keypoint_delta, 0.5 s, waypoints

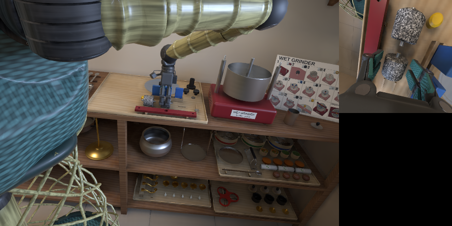R 29 533 957, -1 99 -15, 4 15 99, 70. Base. Camera 581, 5 54 84, 100 -10 0

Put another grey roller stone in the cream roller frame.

R499499500501504525499497476 B500500500
